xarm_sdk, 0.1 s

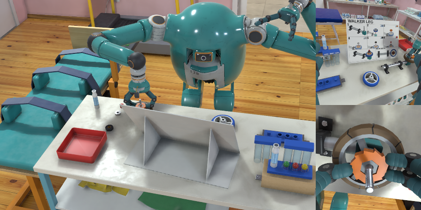R 502 -231 78, 0 -3 -100, 16 -99 3, 39, tips 0 -28 129, 12 28 130, -12 28 130. L 316 306 374, 84 -51 -19, -50 -86 11, 126, tips 0 75 145, 12 -74 147, -12 -74 147. Base. Camera 1863 209 1128, -78 -21 -59, -20 98 -8
right.set_servo_cartesian([501.8, -230.9, 77.7, 178.5, 0.1, 9.2])
right.set_gripper_position(264)
right.move_thumb(0.0, -28.2, 129.2)
right.move_index(11.5, 28.3, 130.5)
right.move_middle(-11.5, 28.0, 129.9)
left.set_servo_cartesian([316.3, 305.7, 374.1, 150.0, -77.2, -0.7])
left.set_gripper_position(850)
left.move_thumb(0.0, 75.2, 145.4)
left.move_index(11.5, -74.1, 146.5)
left.move_middle(-11.5, -74.1, 146.5)
base.move(0.0, 0.0, 0.0)

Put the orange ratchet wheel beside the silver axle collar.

right.set_servo_cartesian([501.8, -230.9, 101.6, 178.5, 0.1, 9.2])
right.set_gripper_position(167)
right.move_thumb(0.0, -19.6, 125.9)
right.move_index(11.5, 21.3, 128.4)
right.move_middle(-11.5, 21.1, 128.0)
